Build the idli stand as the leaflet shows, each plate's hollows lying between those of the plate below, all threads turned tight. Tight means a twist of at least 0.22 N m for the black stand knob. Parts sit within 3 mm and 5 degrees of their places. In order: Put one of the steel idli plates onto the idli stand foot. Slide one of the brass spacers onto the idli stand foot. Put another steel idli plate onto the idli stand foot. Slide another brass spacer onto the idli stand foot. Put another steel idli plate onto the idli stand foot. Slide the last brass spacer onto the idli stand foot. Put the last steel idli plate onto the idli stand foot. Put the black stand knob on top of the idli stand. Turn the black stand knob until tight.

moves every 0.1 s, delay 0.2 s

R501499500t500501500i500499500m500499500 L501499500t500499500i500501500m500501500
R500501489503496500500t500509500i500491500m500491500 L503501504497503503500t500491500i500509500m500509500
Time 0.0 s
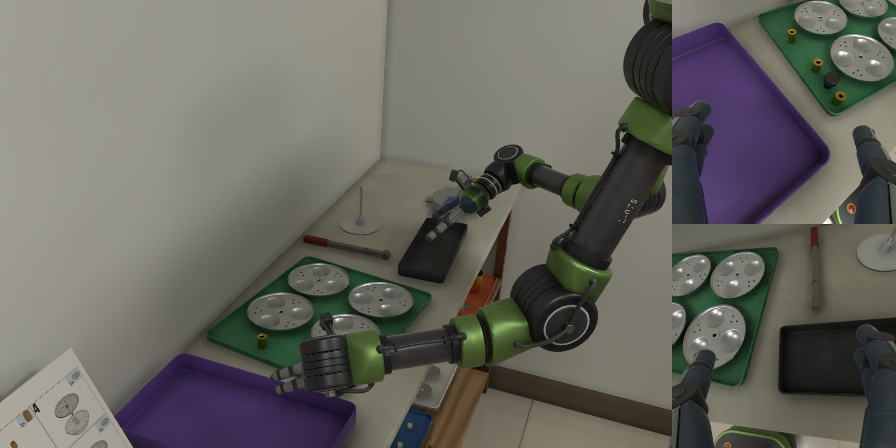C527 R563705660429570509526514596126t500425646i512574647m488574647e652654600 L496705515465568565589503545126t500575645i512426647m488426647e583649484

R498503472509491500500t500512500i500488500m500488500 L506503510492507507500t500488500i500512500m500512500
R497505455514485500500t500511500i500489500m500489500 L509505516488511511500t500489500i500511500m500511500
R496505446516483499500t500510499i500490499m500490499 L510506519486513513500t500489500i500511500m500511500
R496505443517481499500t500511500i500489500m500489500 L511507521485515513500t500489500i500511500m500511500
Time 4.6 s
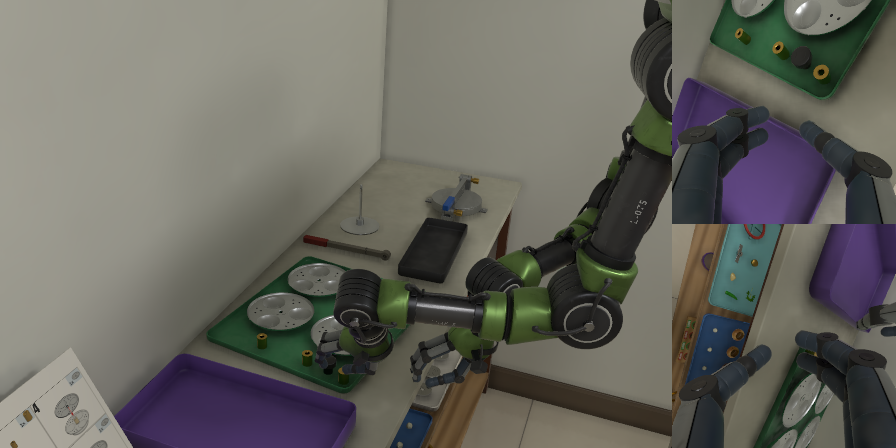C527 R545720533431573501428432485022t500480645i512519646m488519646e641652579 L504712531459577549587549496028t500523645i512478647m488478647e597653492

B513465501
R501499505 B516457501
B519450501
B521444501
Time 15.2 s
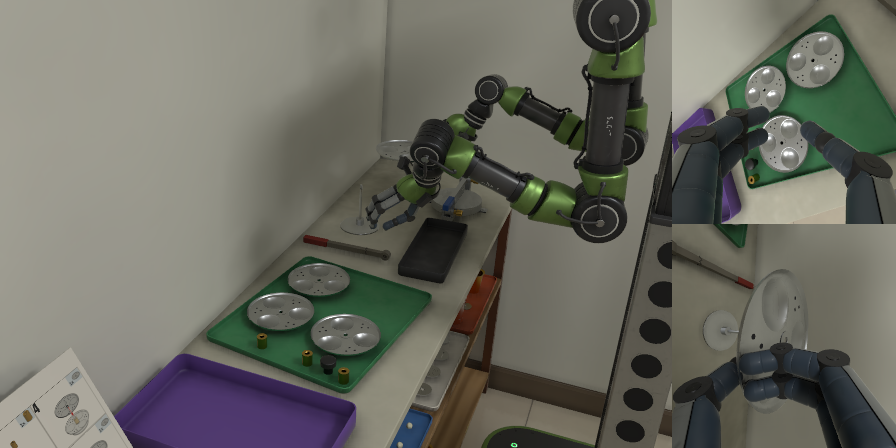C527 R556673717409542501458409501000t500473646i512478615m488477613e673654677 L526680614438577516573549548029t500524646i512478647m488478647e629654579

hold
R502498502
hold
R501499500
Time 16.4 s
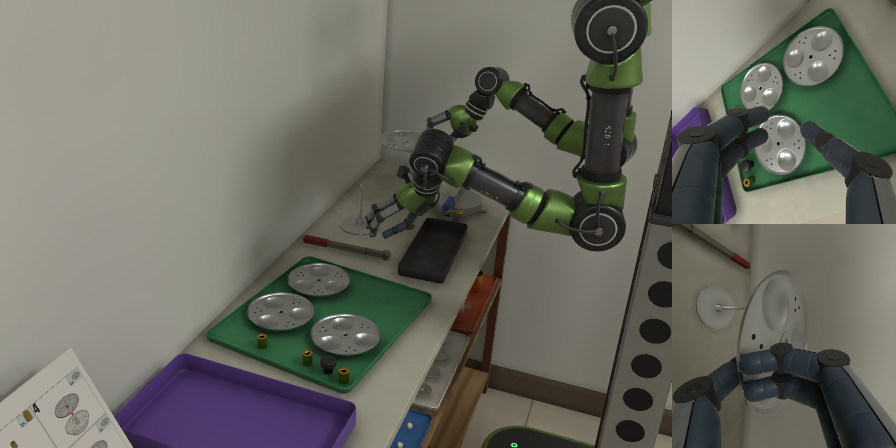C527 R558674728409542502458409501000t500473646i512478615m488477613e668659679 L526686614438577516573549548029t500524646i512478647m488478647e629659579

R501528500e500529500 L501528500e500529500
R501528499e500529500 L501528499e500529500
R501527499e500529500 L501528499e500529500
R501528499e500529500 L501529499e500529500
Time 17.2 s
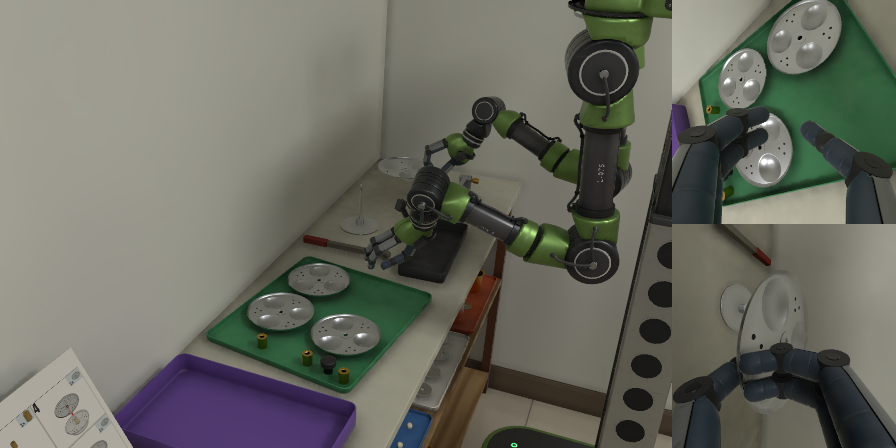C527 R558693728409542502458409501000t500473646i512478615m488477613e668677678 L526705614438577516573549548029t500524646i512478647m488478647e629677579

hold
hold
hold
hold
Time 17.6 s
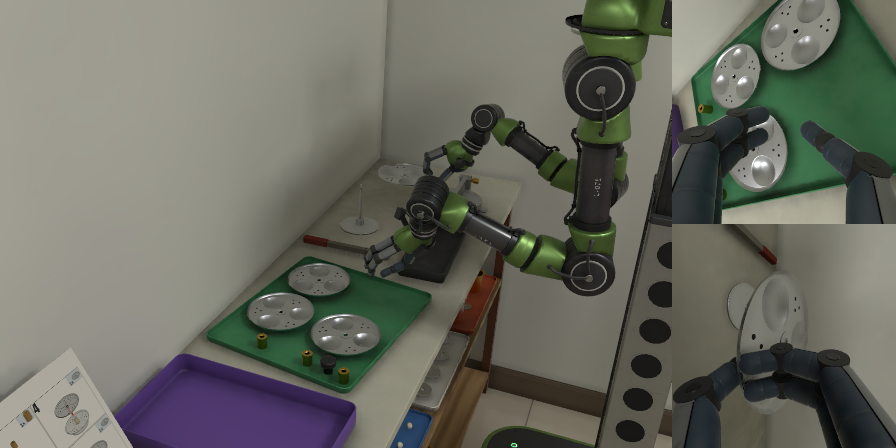C527 R558697728409542502458409501000t500473646i512478615m488477613e668684679 L526710614438577516573549548029t500524646i512478647m488478647e629684579

L484504490503494497500
L467508480506487494500
L452511472509482492500
L447512468510480491500
L446512467510480491500
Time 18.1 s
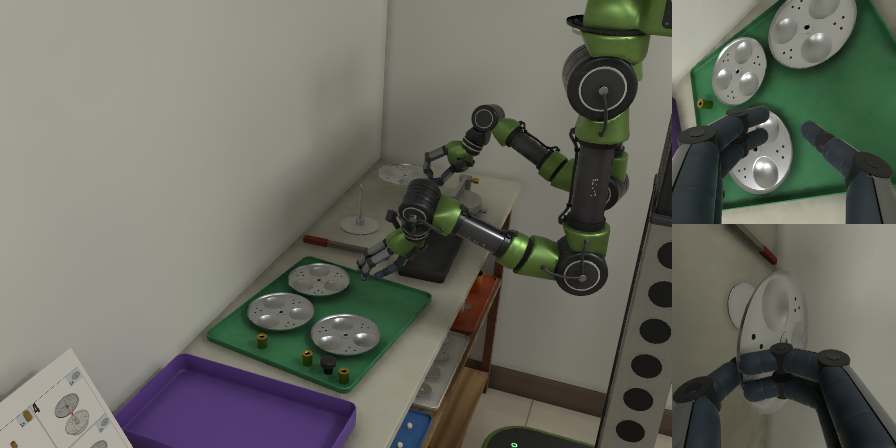C527 R558697728409542502458409501000t500473646i512478615m488477613e667685679 L521711611440579514570545555029t500524646i512478647m488478647e625685580

L447511467510480491500
L447511468510480491500
L447511468510480491500
L447512468510480490500
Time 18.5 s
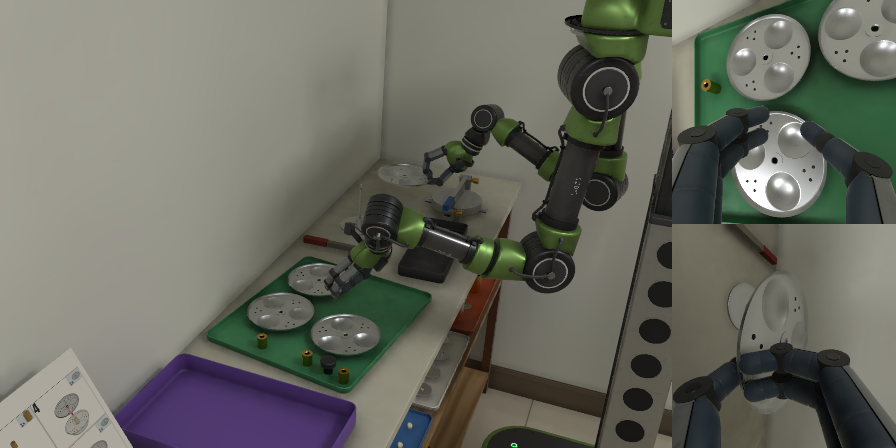C527 R558697728409542502458409501000t500473646i512478615m488477613e668685679 L503715601446583510560530574029t500524646i512478647m488478647e609684582

L446512468510480490500
L446511467510480491500
L446511467509480491500
L447511468509480491500
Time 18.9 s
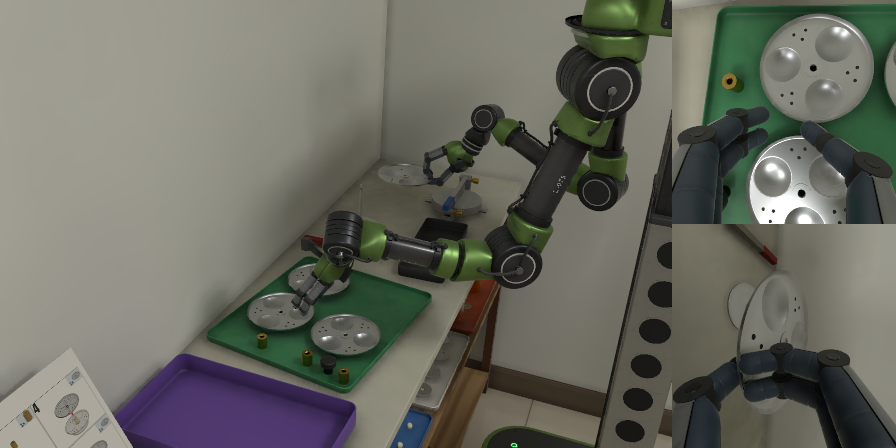C527 R558697728409542502458409501000t500473646i512478615m488477613e668685679 L485720592454588508545515588029t500524646i512478647m488478647e591681579

L450510469509481491500
L464507478507486494500
hold
hold
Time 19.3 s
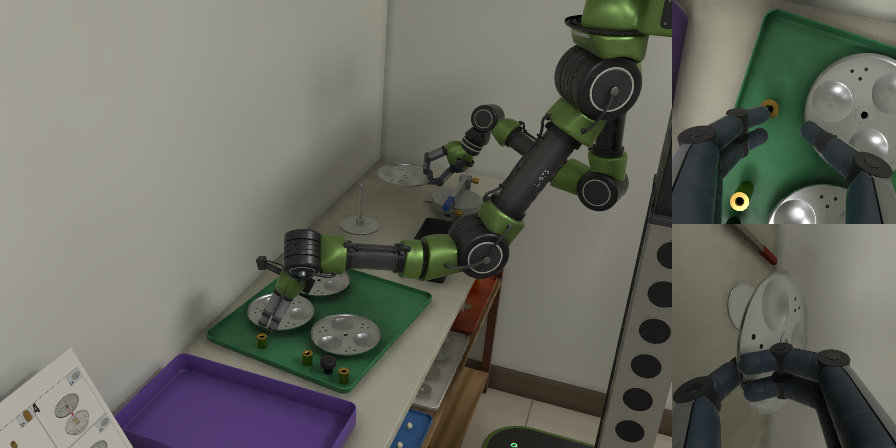C527 R558697728409542502458409501000t500473646i512478615m488477613e668684679 L468724582462592508526502596029t500524646i512478647m488478647e572672575

hold
L501498500
hold
L501501500
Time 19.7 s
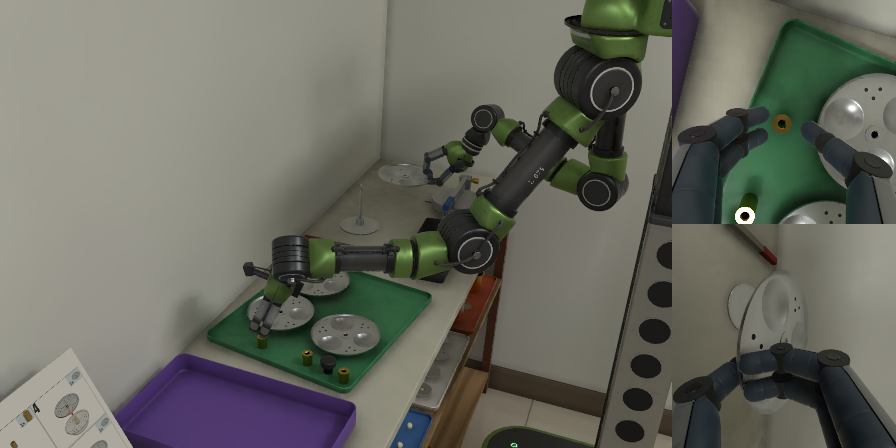C527 R558697728409542502458409501000t500473646i512478615m488477613e668684678 L465724580463593509522500598029t500524646i512478647m488478647e567669573

L501510499
L501520499
L501525499
L501525500
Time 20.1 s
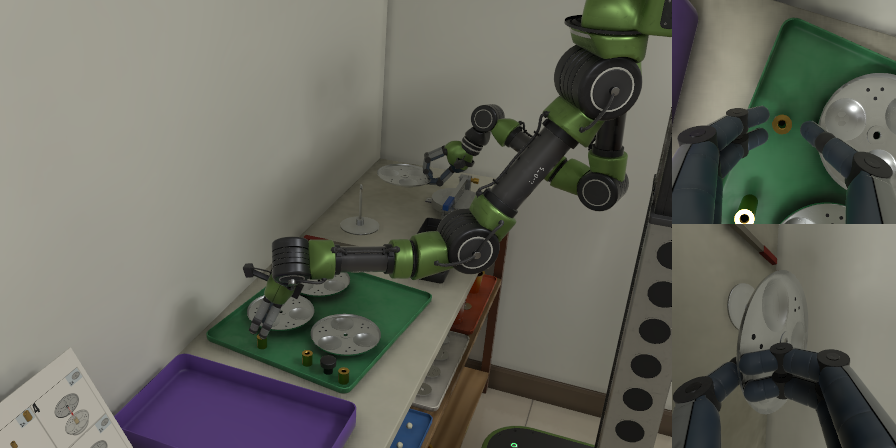C527 R558697728409542502458409501000t500473646i512478615m488477613e668684678 L465726580463593509522500598029t500524646i512478647m488478647e567669573

L502517500
hold
L502503501
hold
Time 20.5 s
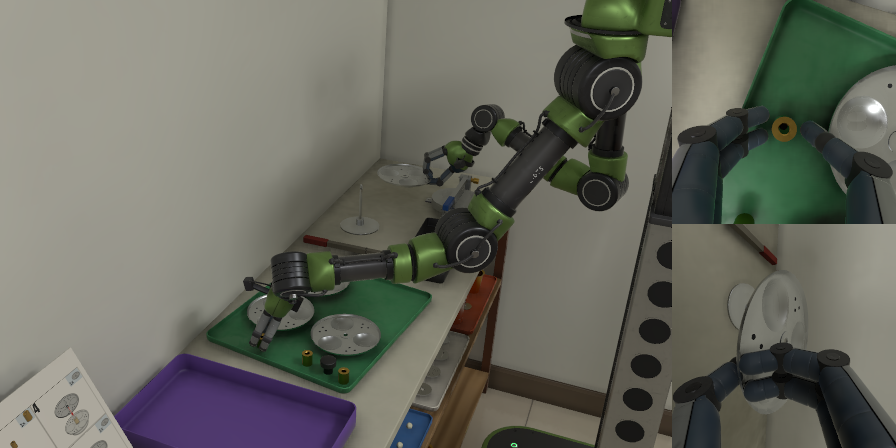C527 R558697728409542502458409501000t500473646i512478615m488477613e668684678 L464733580463593509522500598029t500524646i512478647m488478647e566668572

hold
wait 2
Lt500494500i500506500m500506500
hold
Lt500494500i500506500
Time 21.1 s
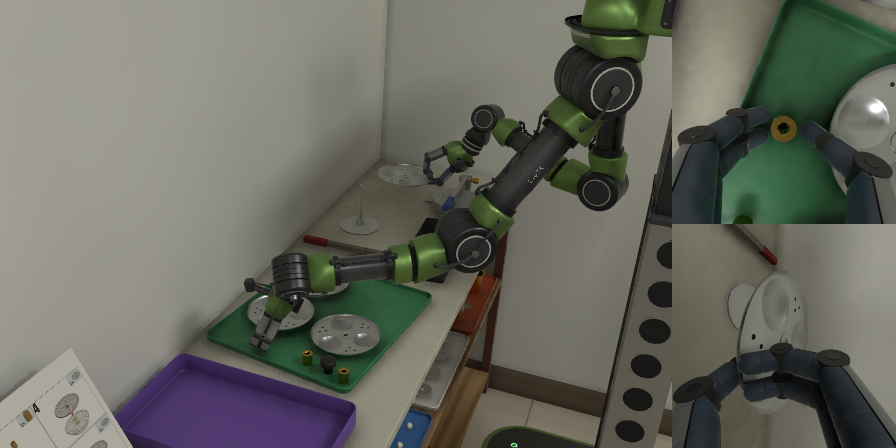C527 R558697728409542502458409501000t500473646i512478615m488477613e668684678 L465734580463593508522500598029t500524646i512478647m488478647e566668572

Lt500494500i500506500m500506500
Lt500494500i500506500m500506500
Lt500499500i500506500m500506500
Lt500497499i500503499m500502499
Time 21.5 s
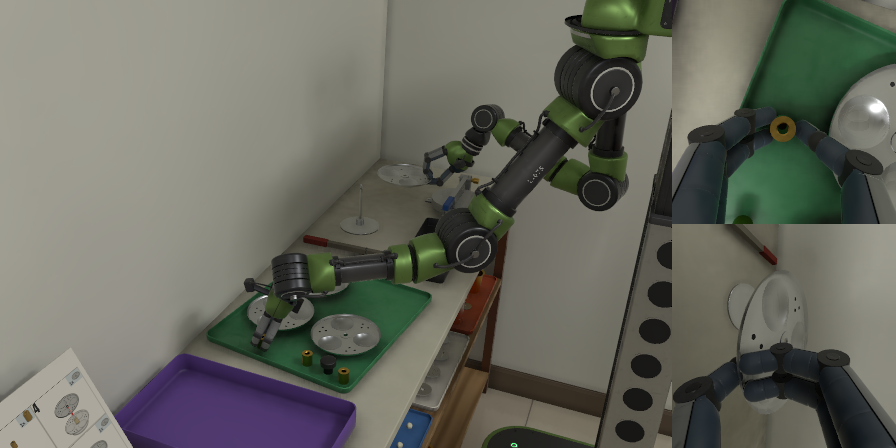C527 R558697728409542502458409501000t500473646i512478615m488477613e668684678 L465734580463593508522500598015t500517646i512485647m488484647e566668573

L501500501t500492497i500505497m500504498
Lt500488495i500508496m500506497
Lt500487494i500509496m500507497
Lt500488495i500510496m500508497
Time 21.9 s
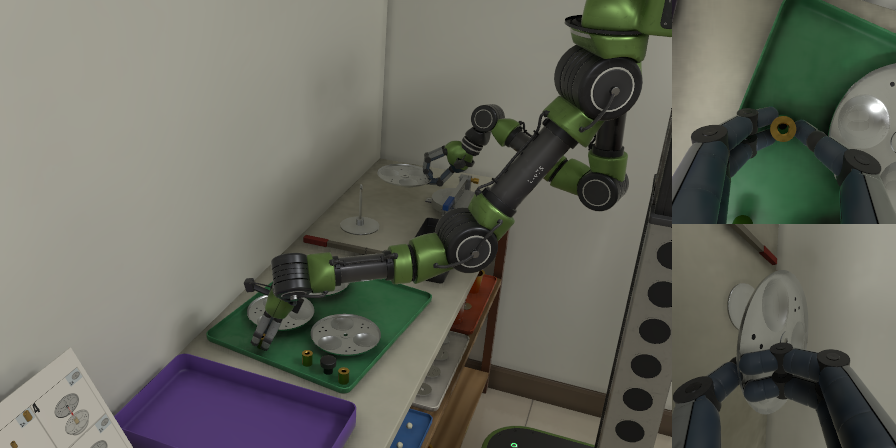C527 R558697728409542502458409501000t500473646i512478615m488477613e668684678 L465734580463593508522500598012t500516646i512486647m488486647e566668573

Lt500493497i500508497m500506498
Lt500493498
hold
hold
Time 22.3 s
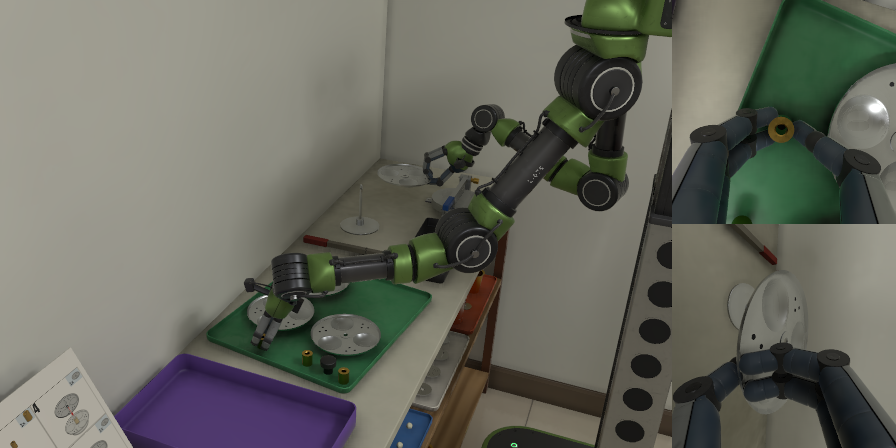C527 R558697728409542502458409501000t500473646i512478615m488477613e668684678 L465734580463593508522500598011t500515645i512486647m488486646e566668573

L501481501
R501500500 L503464505
L509457521500502500500
R502500500 L516462539500504500500
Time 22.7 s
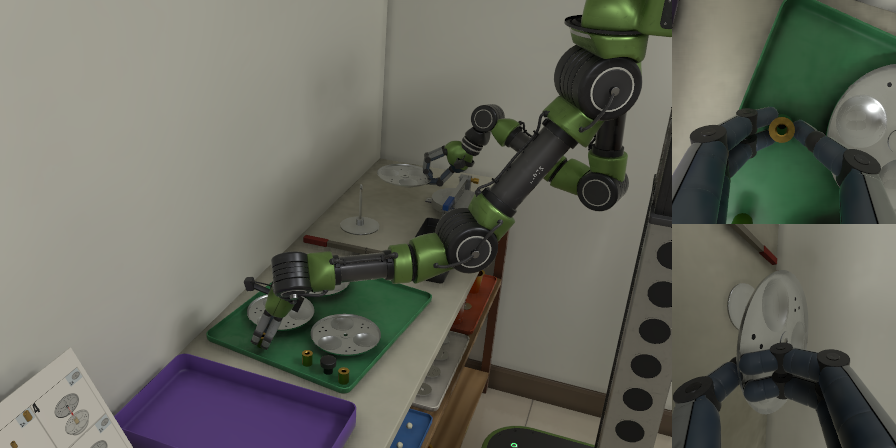C527 R558697728409542502458409501000t500473646i512478615m488477613e668685678 L465732581463593508522500598012t500515645i512486647m488486646e566668573

L522471555500506500500t500491497
L525476562500507500500t500490496i500509497m500507498
L526479565500507500500t500489495i500510496m500508497
L525480566500507500500t500489496
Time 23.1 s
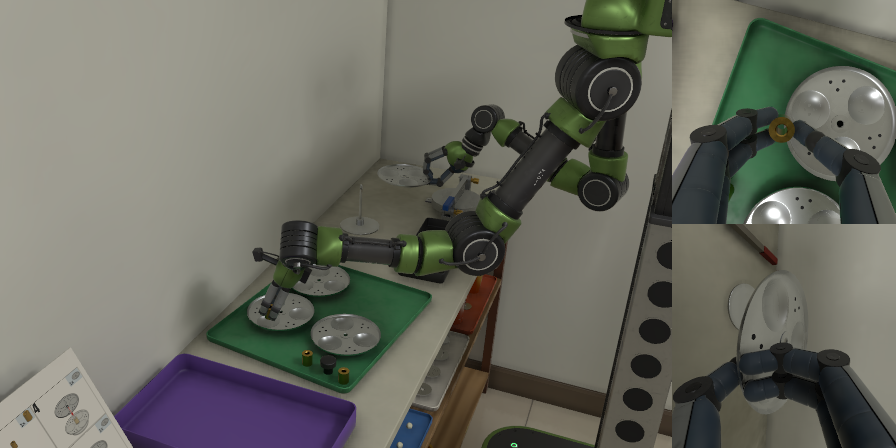C527 R558698728409542503458409501000t500473646i512478615m488477613e668684678 L470720592463593510526500597011t500515645i512486647m488486646e571672576

L526481566500507500500
L526481566500508500500t500490496
L526480566501508500500
L526481566501508500500
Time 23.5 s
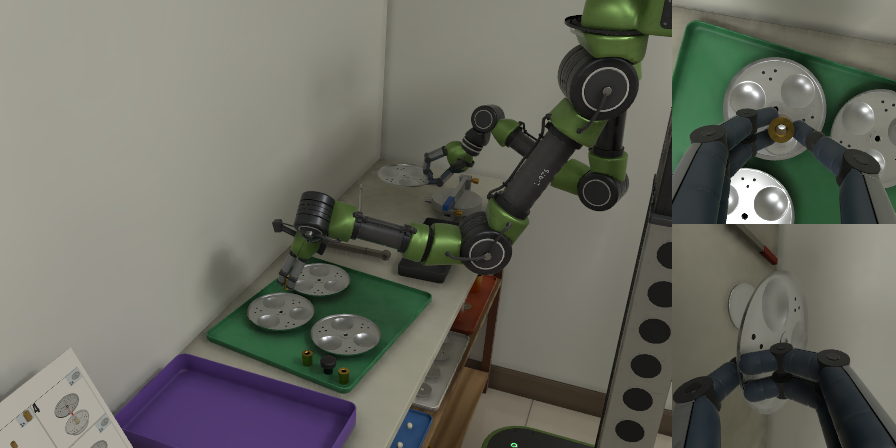C527 R558698728409542502458409501000t500473646i512478615m488477613e668684678 L478714613464593512533501594011t500514645i512486647m488486646e577675583

L526481565501507500500
L526481565500507500500
L526480565500507500500
L526480565501508500500
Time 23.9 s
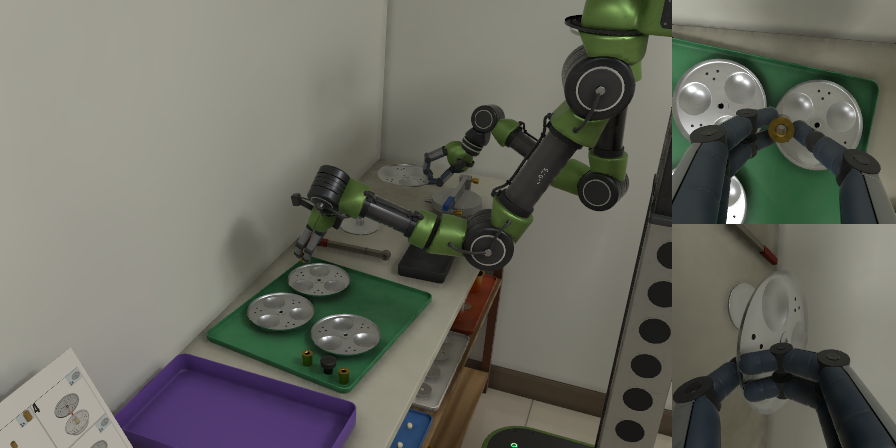C527 R558698728409542502458409501000t500473646i512478615m488477613e668684678 L488708636466593515542500591011t500514645i512486647m488486646e581677591

L525480565501508500500
L525481566501508500500
L525480566500507500500
L526481566500507500500
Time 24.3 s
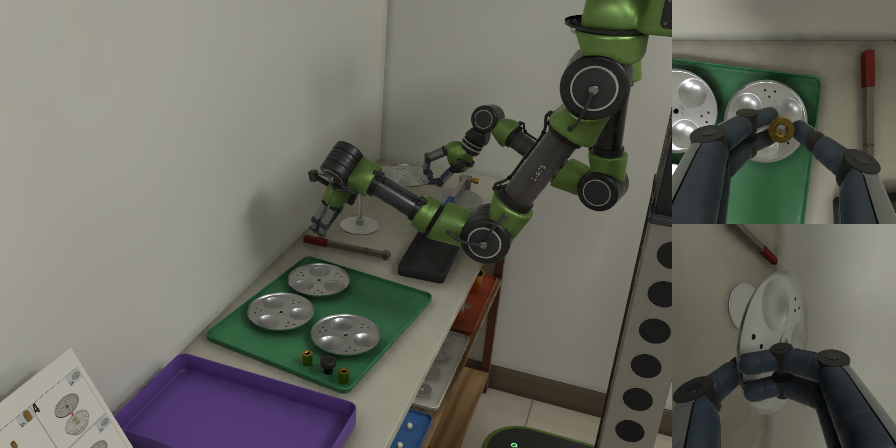C527 R558698728409542502458409501000t500473646i512478615m488477613e668684678 L495702654467593518548500588011t500514645i512486647m488486646e582676596

L527481565500508500500
L526480565501508500500
L526480565501508500500
L526480565501507500500
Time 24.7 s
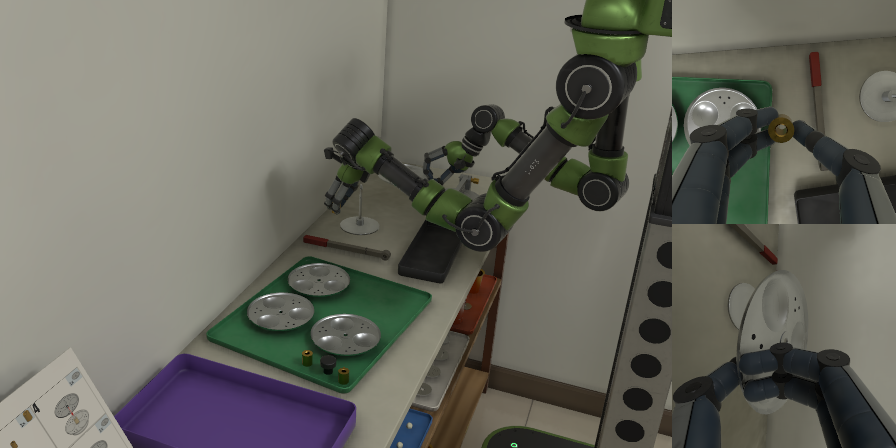C527 R558698728409542502458409501000t500473646i512478615m488477613e668684678 L505696678469593520556501583011t500514645i512486647m488486646e581673607

L526481565501507500500
L526481565501507500500
L526480565500508500500
L525481561500507500500
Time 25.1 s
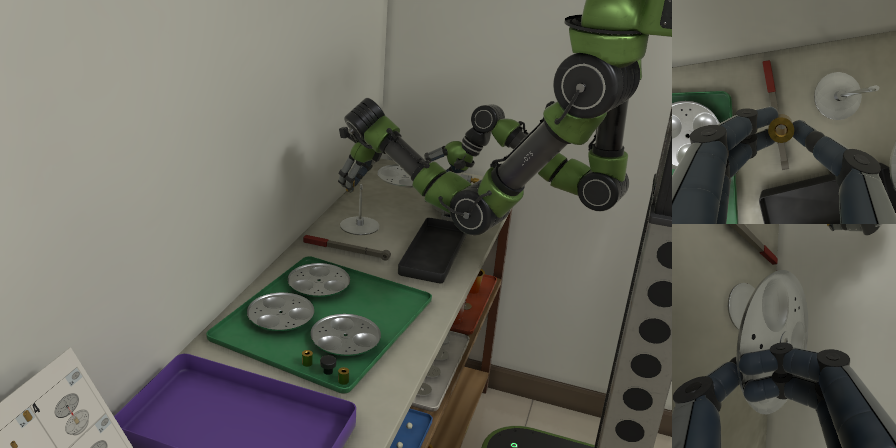C527 R558698728409542502458409501000t500473646i512478615m488477613e668684678 L513691696470593523562500579011t500514645i512486647m488486646e580670614

L519486544
L511491524501503500500
hold
hold
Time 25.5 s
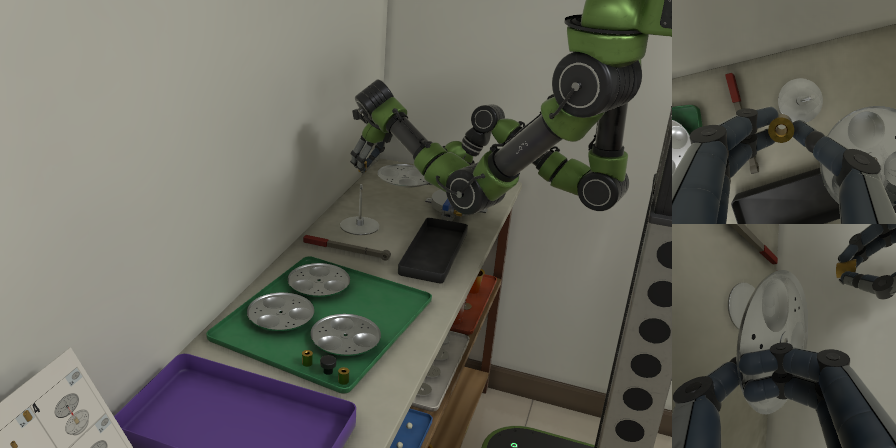C527 R558698728409542502458409501000t500473646i512478615m488477613e668684678 L520686714472593524567501574011t500514645i512486647m488486646e579664626

hold
hold
hold
hold
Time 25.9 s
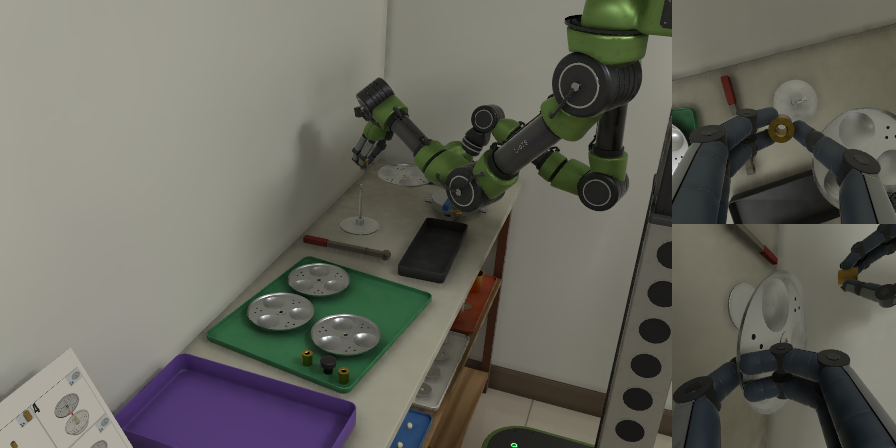C527 R558698728409542502458409501000t500473646i512478615m488477613e668684678 L521685715472593526568500574011t500514645i512486647m488486646e579663627

hold
L501500498
hold
R501499498
hold
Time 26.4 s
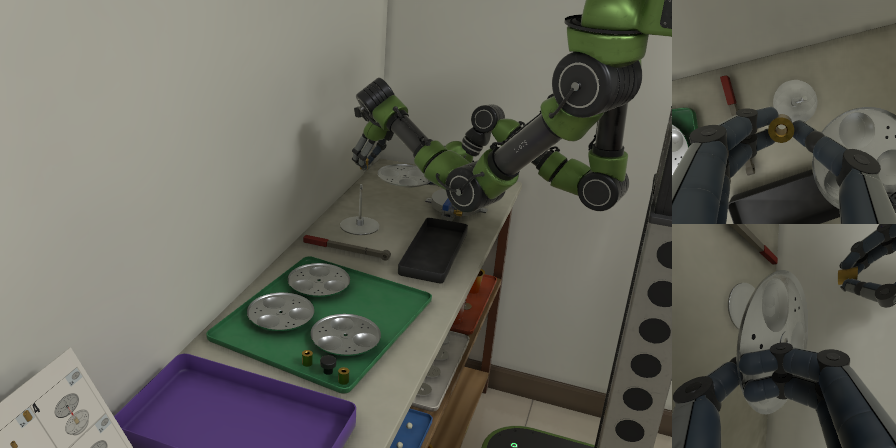C527 R558698728409542502458409501000t500473646i512478615m488477613e668684678 L521685715472593526568500574011t500514645i512486647m488486646e579663627

hold
R482499498
R463499497
R447499496
R442500496
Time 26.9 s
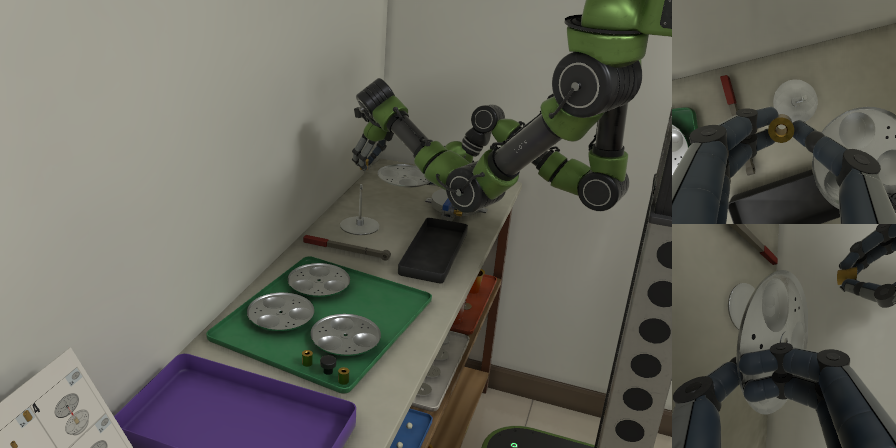C527 R557698728409542502458409501000t500473646i512478615m488477613e667685679 L521685715472593526568500574011t500514645i512486647m488486646e579663627

R440500496
R444499496
R459498496 L501498498
hold
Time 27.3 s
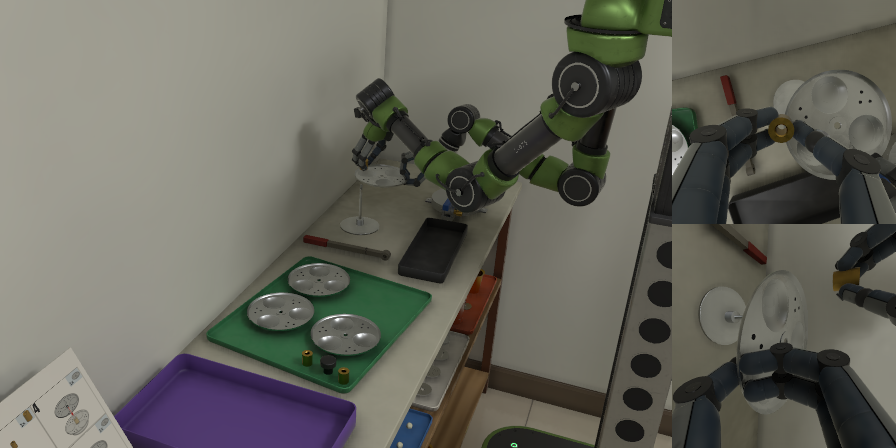C527 R540698728409542502458409501000t500473646i512478615m488477613e655685687 L521686715472593526568500574011t500514645i512486647m488486646e579663627

hold
hold
hold
L501499499
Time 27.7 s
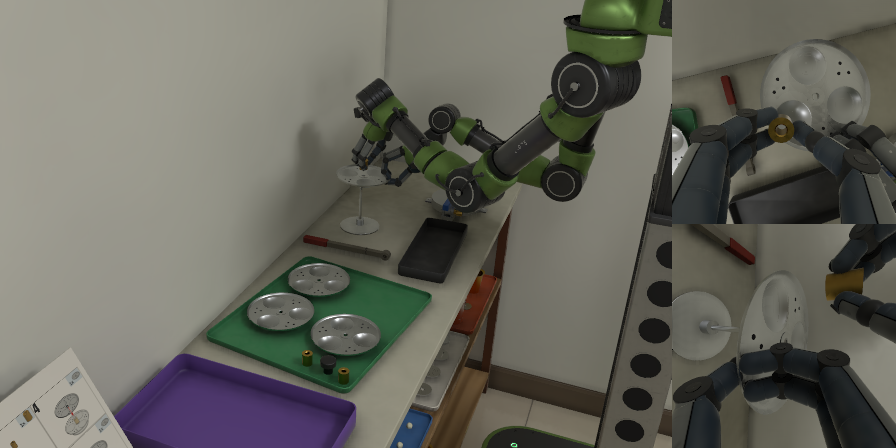C527 R529698728409542502458409501000t500473646i512478615m488477613e647684690 L521685715472593526568500574011t500514645i512486647m488486646e579663627

R500500499
R499504498500496499500
R497509497500493499500
R497511497500492498500
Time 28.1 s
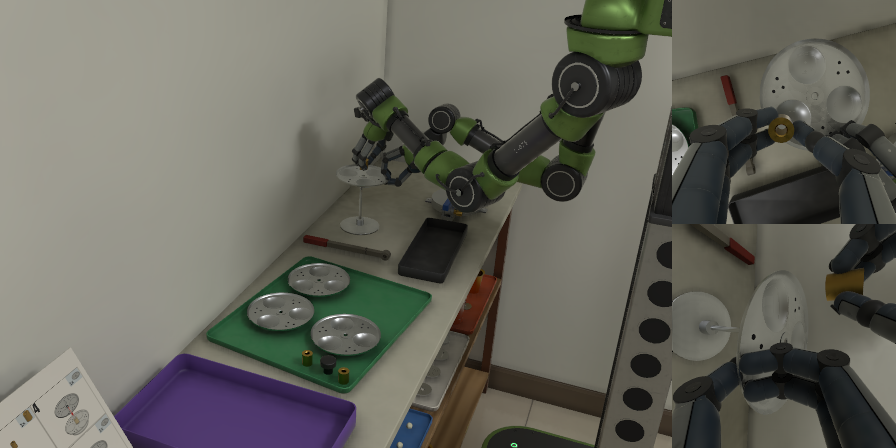C527 R529698728409542502458409501000t500473646i512478615m488477613e647684690 L521685715472593526568500574011t500514645i512486647m488486646e579663627

R498512497500494499500
R499510498
R500510498500498500500
R501509499
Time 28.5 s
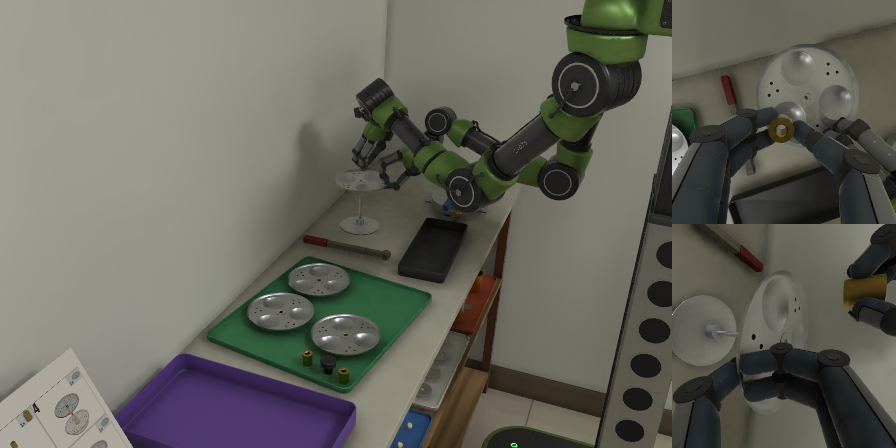C527 R528702727410544495456410498000t500473646i512478615m488477613e645683691 L521685715472593526568500574011t500514645i512486647m488486646e579663627

R501509499
R501506499
hold
hold
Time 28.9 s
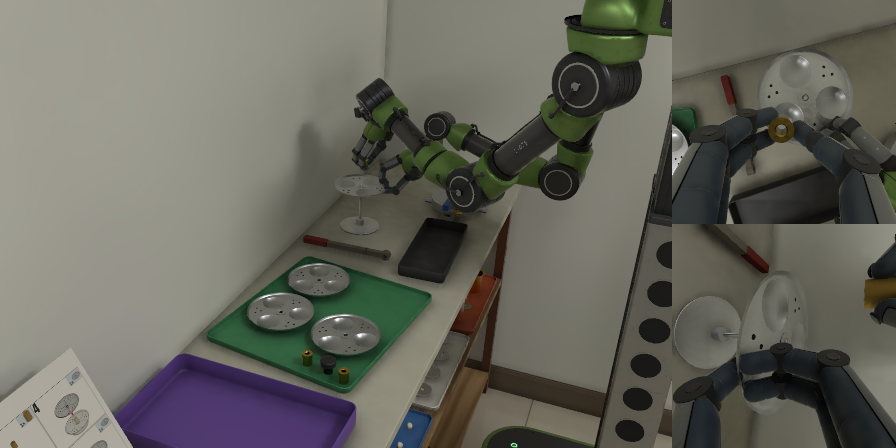C527 R528705727410544494456410497000t500473646i512478614m488477613e646683691 L521685715472593526568500574011t500514645i512486647m488486646e579663627

hold
R500512498500500498500
R500524498500500496500 Lt500491497i500511496
R499535499501500494500
R499539499501500493500
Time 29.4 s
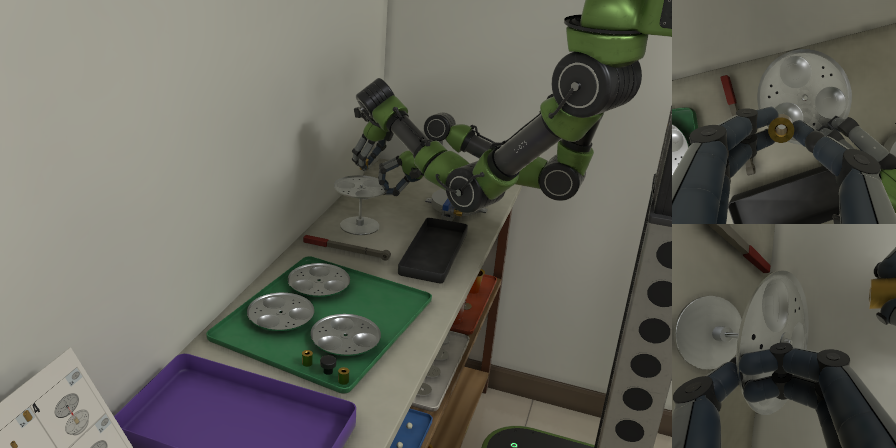C527 R528706727411544494456410497000t500473646i512478614m488477613e646683691 L521685715472593526568500574011t500514645i512486647m488486646e579663627

R499540499501500493500
R500539498501500493500
R500532498
R501523498
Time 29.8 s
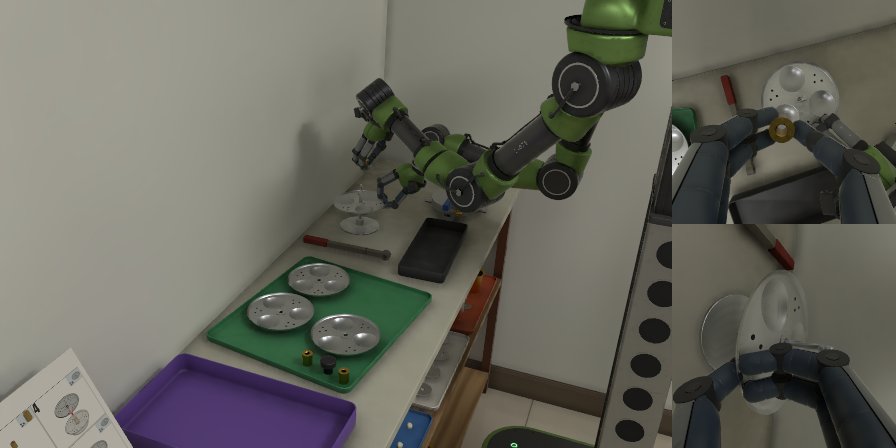C527 R527718727414550494450414497000t500473646i512478614m488477613e644683692 L521685715472593526568500574011t500515645i512486647m488487646e579663627

R501513499500500498500
hold
hold
hold
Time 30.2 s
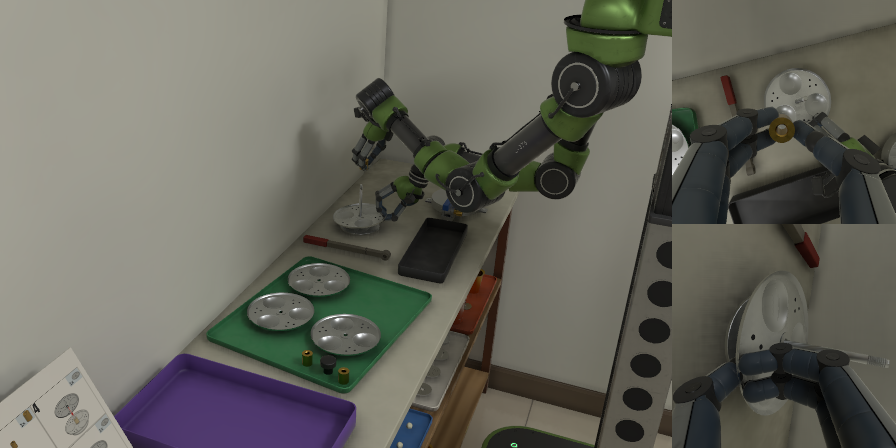C527 R527728727416554494446416497000t500473646i512478614m488477613e643683692 L521685715472593526568500574011t500515645i512486647m488487646e579663627

hold
Rt500482499i500507510m500507510
Rt500478499i500513514m500512514
Rt500478498i500513513m500513514
Rt500484498i500510510m500510511
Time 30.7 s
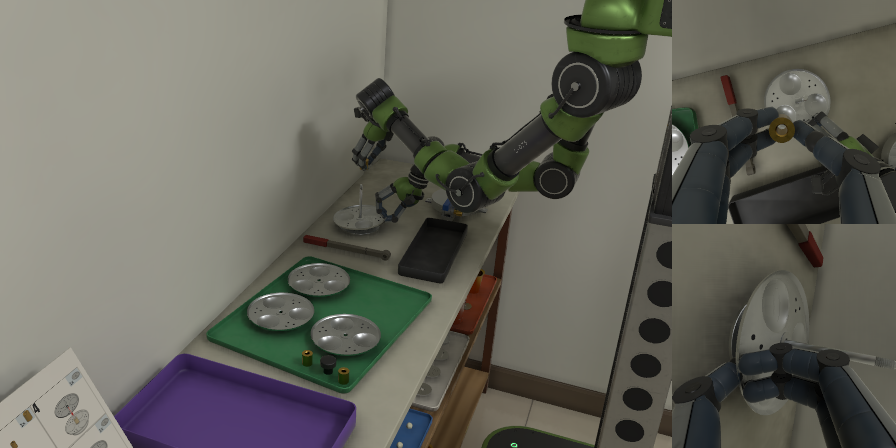C527 R527728727417555494445416497000t500470647i512479616m488477613e643683692 L521685715472593526568500574011t500515645i512486647m488487646e579663627

Rt500486499i500503506m500503507
Rt500488500i500500504
Rt500490501i500500504m500500504
Rt500492503i500501505m500502505
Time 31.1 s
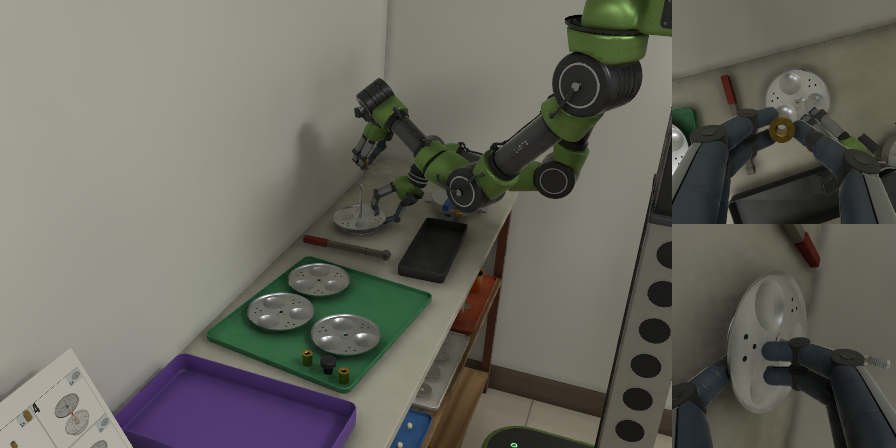C527 R527727727416554494446416497017t500457645i512492631m488490630e642683692 L521685715472593526568500574011t500515645i512486647m488487646e579663626

Rt500494504i500502505m500502505
Rt500496503i500503505m500503505
Rt500496501m500503504
Rt500496499m500502503
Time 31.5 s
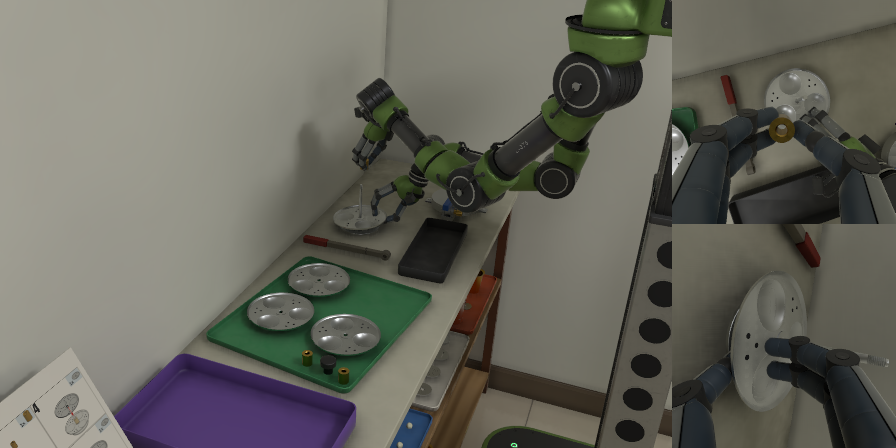C527 R528727727417555494445416497017t500459648i512493637m488491636e643683692 L521685715472593526568500574011t500515645i512486647m488487646e579663627

Rt500495497
Rt500494495
Rt500493494
Rt500492496
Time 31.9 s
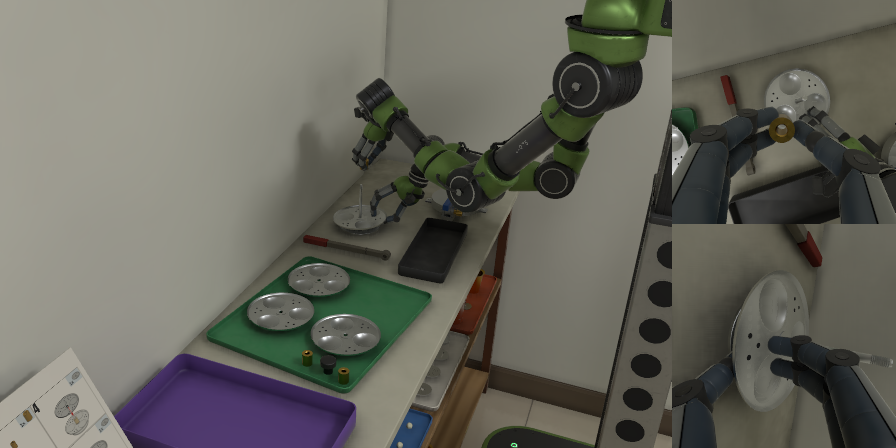C527 R527728727417555494445417497017t500460647i512495640m488494640e643683692 L521685715472593526568500574011t500515645i512486647m488487646e579663627

Rt500496499i500503499m500504499
Rt500500503
Rt500505506
Rt500509506
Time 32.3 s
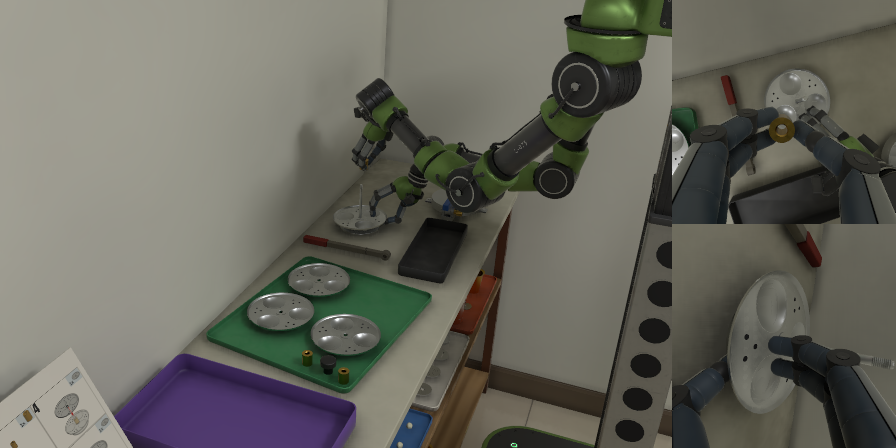C527 R527728727417555494445416497021t500458642i512496639m488495639e642683692 L521685715472593526568500574011t500515645i512486647m488487646e579663627

Rt500509505
Rt500507503
Rt500499499
Rt500495497
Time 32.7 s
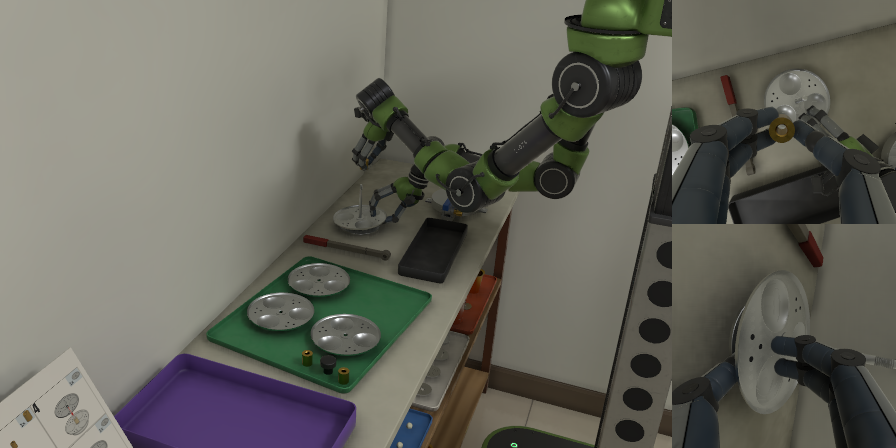C527 R527728727417555494445416497014t500467649i512498639m488498639e643683692 L521685715472593526568500574011t500515645i512486647m488487646e579663627

Rt500494496
Rt500496498
hold
Rt500498499
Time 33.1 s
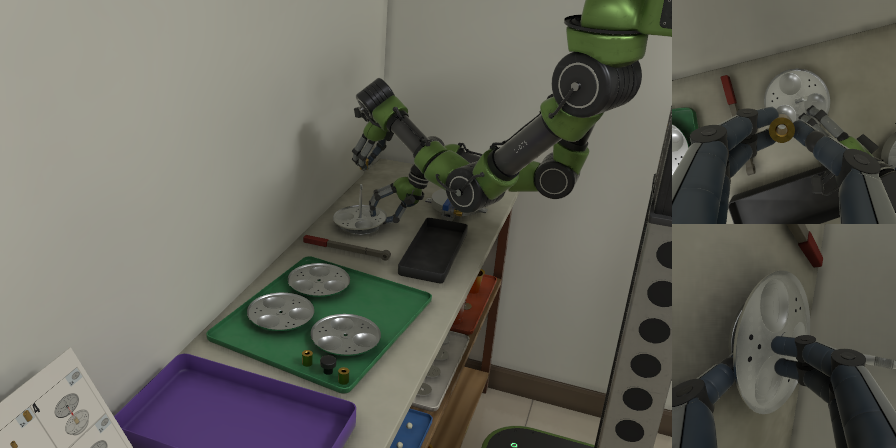C527 R527728727417555494445416497018t500463646i512498639m488498639e643683692 L521685715472593526568500574011t500515645i512486647m488487646e579663627

Rt500497499
Rt500496499
Rt500495500
hold
R509500500t500495501 L504499499500495500500
R519500501t500496502 L507499500500488500500
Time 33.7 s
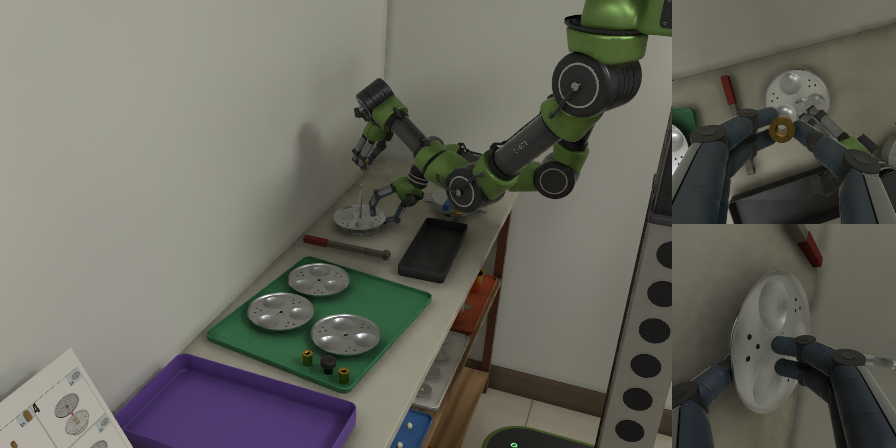C527 R527728727417555494445416497020t500461645i512498639m488498639e643683692 L521685715472593526568500574011t500515645i512486647m488487646e579663627

R529500502 L510499501500483500500
R534499501t500498502 L512498501500480500500
R540487498t500501500 L513499501500479500500
R547474495t500503499 L512499501500479500500
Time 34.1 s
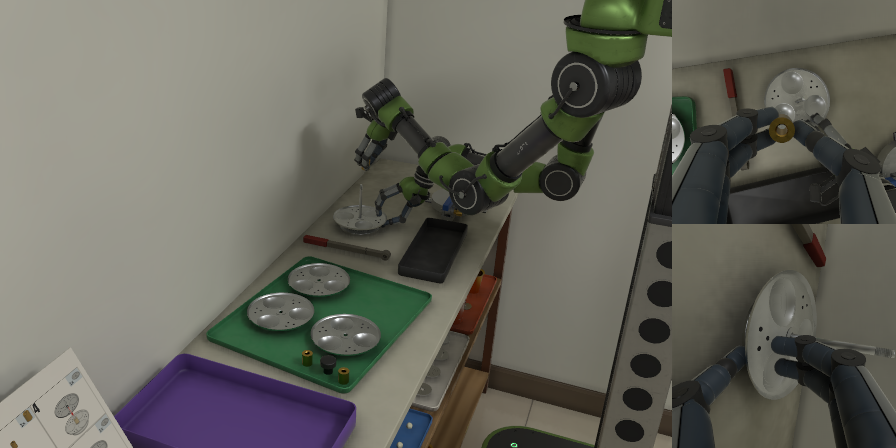C527 R533728727417555494445417497023t500458647i512498639m488498639e646684691 L522685715470593522558500581011t500515645i512486647m488487646e581664626

R552462491 L509499501501484501500
R555456489t500502499
R556453488 L503499499
R555453488
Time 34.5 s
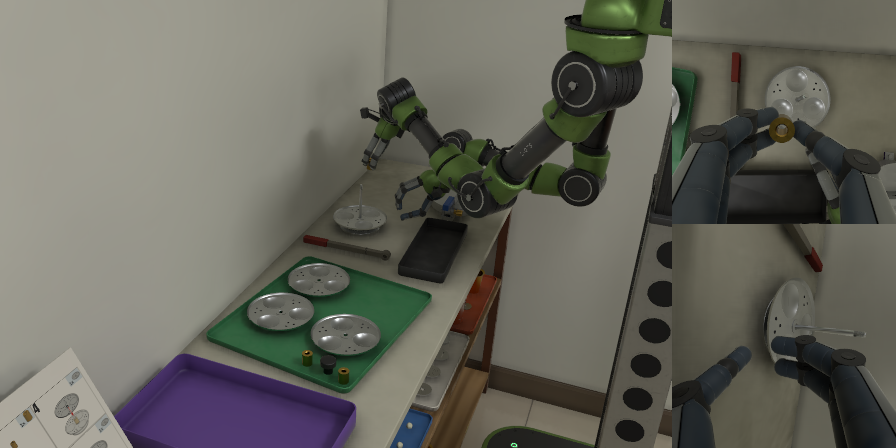C527 R547720725417555494445416497020t500461646i512498639m488498639e657685686 L526685715466593515540500592011t500515645i512486647m488487646e585666626

R542463491
R525478494
hold
hold
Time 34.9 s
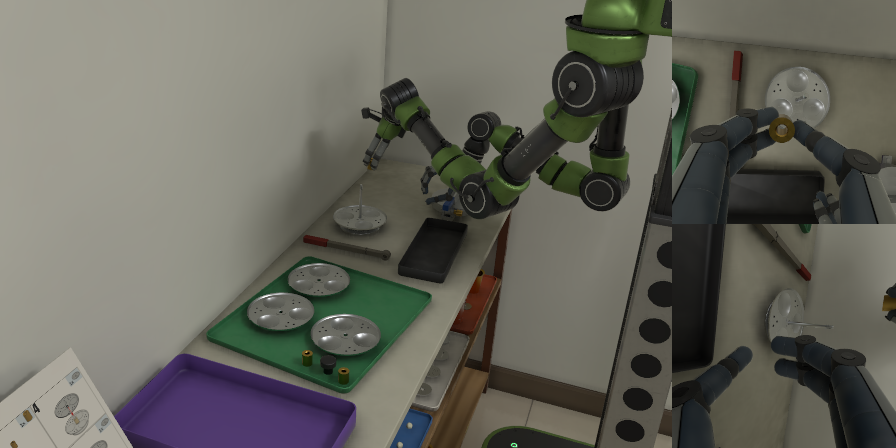C527 R563707722417555495445416497019t500461646i512498639m488498639e669684678 L526685715465592515538500592011t500515645i512486647m488487646e586667626

hold
R501499499
L501499499
L496508508499500498500
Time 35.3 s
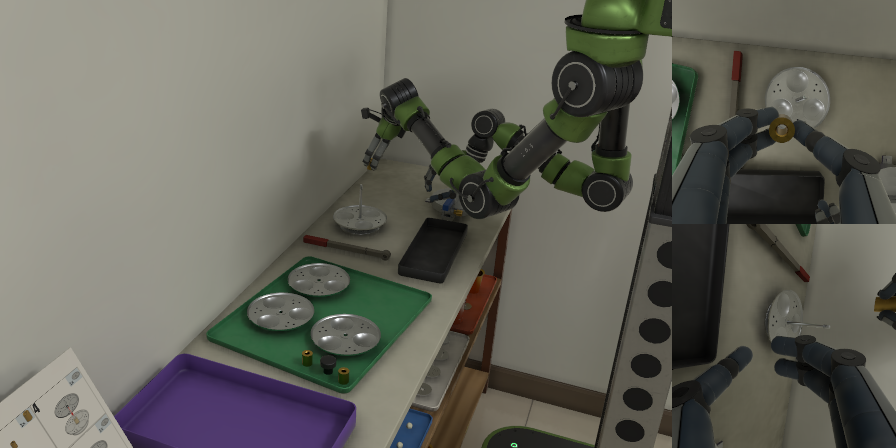C527 R564706721417555494445416497019t500461646i512498639m488498639e670684677 L526685715465592515538500592011t500515645i512486647m488487646e586667626

L489520520498500496500
L483530530497500495500
L481534534497500495500
L486532527
L492527516
